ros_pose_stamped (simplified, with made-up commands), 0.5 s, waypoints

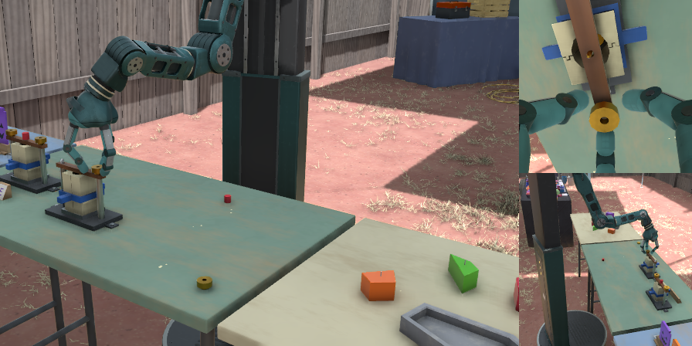R 491 -174 131, 0 0 -100, -54 84 0, 37, tips 0 -26 152, 23 13 152, -24 14 153. Base. Camera 1579 559 555, -90 -30 -32, -33 95 2
pose: {position: {x: 0.4912, y: -0.1743, z: 0.1309}, orientation: {x: 0.283, y: -0.959, z: -0.001, w: 0.000}}
gripper: {position: 0.0367}
thumb: {thumb_x: 0.0000, thumb_y: -0.0262, thumb_z: 0.1522}
index: {index_x: 0.0229, index_y: 0.0132, index_z: 0.1522}
middle: {middle_x: -0.0237, middle_y: 0.0137, middle_z: 0.1530}
base: {forward: 0.0000, left: 0.0000, turn_left: 0.000}

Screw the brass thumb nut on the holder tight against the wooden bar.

pose: {position: {x: 0.4938, y: -0.1707, z: 0.1318}, orientation: {x: 0.282, y: -0.959, z: 0.000, w: 0.000}}
gripper: {position: 0.0363}
thumb: {thumb_x: 0.0000, thumb_y: -0.0273, thumb_z: 0.1522}
index: {index_x: 0.0221, index_y: 0.0131, index_z: 0.1516}
middle: {middle_x: -0.0229, middle_y: 0.0132, middle_z: 0.1528}
base: {forward: 0.0001, left: 0.0000, turn_left: 0.000}
